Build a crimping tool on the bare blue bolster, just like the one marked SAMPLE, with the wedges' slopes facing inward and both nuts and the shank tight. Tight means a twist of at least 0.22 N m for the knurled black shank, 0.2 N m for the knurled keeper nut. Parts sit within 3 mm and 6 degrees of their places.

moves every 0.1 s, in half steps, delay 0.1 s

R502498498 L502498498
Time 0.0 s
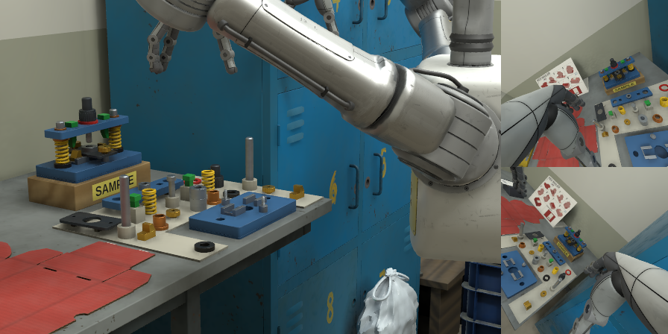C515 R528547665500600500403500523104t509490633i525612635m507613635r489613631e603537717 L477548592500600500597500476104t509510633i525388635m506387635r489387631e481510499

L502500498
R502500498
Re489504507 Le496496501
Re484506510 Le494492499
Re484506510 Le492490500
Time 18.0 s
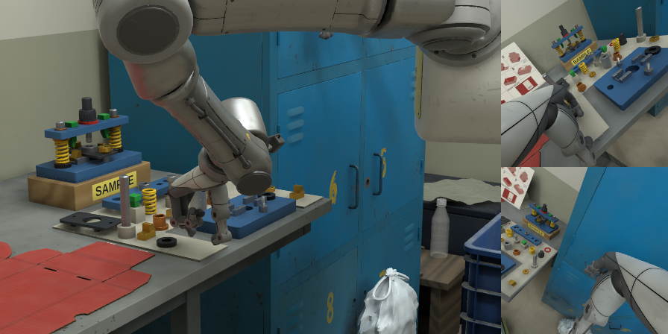C515 R553543692507599486416513552104t509490633i525612635m507613635r489613631e637538711 L480616572505600507572502431026t515478622i517419623m507453580r489456571e469517482

hold
hold
L494486501500492500500
L485476505500480500500e494478518
L470484511500460500500e489492535
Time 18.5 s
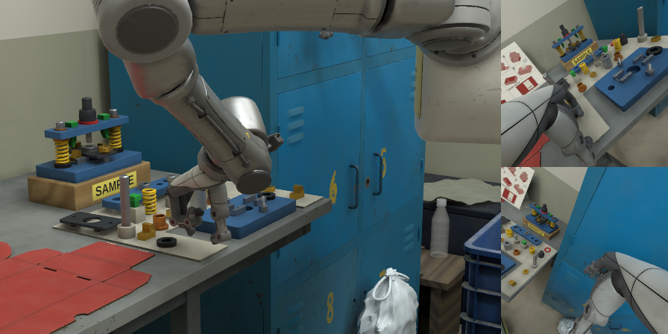C515 R553543692507599486416513552104t509490633i525612635m507613635r489613631e638538711 L478614573504600507575502434026t515478622i517419623m507453580r489456571e469515484

L454498516500444500500e487512552
L449506520500438502500e482520559
R502498498 L451506517498440502500
L462510513498452502500
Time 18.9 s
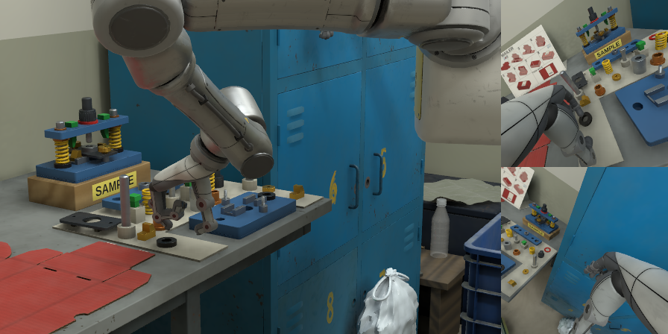C515 R553543692507599486416514552104t509490633i525612635m507613635r489613631e638537711 L469614577502600509595501469026t515478622i517419623m507453580r489456571e466518495

L475512508500466502500
L488508503500482502500
L496502501
hold
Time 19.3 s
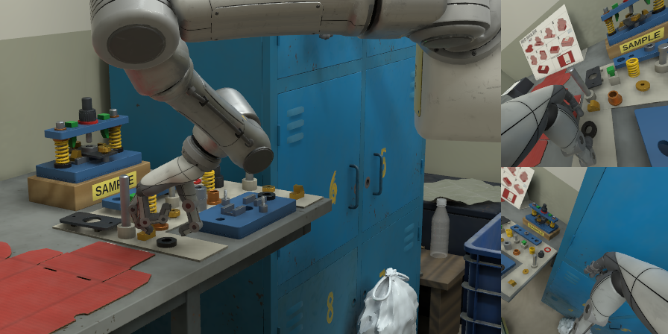C515 R553543692507599486416513552104t509490633i525612635m507613635r489613631e638538711 L464616578499600509599502489026t515478622i517419623m507453580r489456571e465521499

hold
hold
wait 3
L503510495
L503520495
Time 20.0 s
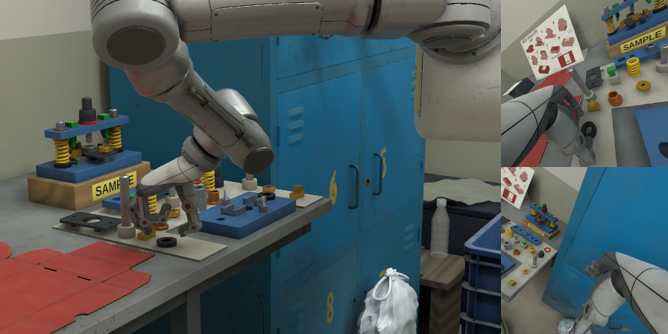C515 R553543692507599486416513552104t509490633i525612635m507613635r489613631e638538711 L464616579499600509599502489026t515478622i517419623m507453580r489456571e465521499

L502522498e499514506
L500518498e499510506
L500508498
L502504498
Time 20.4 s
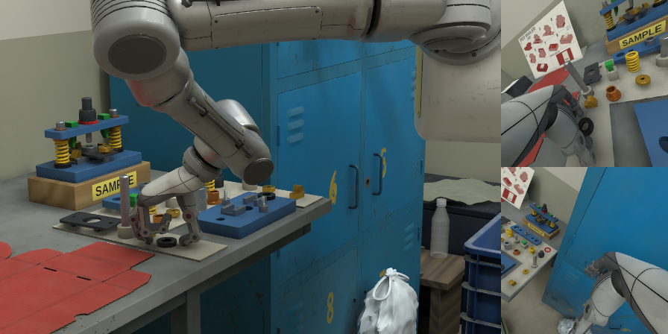C515 R553543692507599486416513552104t509490633i525612635m507613635r489613631e638538711 L464620578499600509599502489026t515479621i517419623m507453580r489456571e465524500

Li500501501
Lt500497501i500503501
Lt500496501i500505501
hold
Lt501496500i501505500
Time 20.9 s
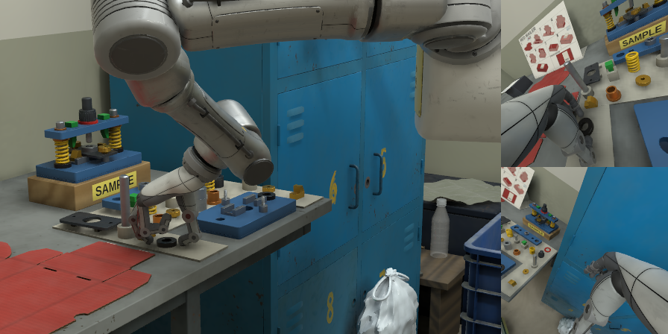C515 R553543692507599486416513552104t509490633i525612635m507613635r489613631e638538711 L464620579499600509599502489023t515476622i517422624m507453580r489456571e465524500

Lt501496500i501505500
Lt501496500i501505500
Lt500496500i500505500
Lt500499500i500501500
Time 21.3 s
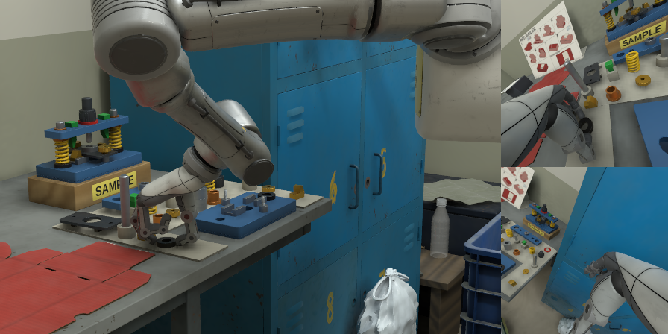C515 R553543692507599486416513552104t509490633i525612635m507613635r489613631e638538711 L464620579499600509599502489018t516473622i518426623m507453580r489456571e465524500

Lt500496500i500504499m500500498r500500498
Lt500493499i501507498m500500496r500500497
L503500497t500492499i501508498r500500497
L502496498t500492499i501509498m500500497r500500497
L500488498t500492498m500500497r500500497
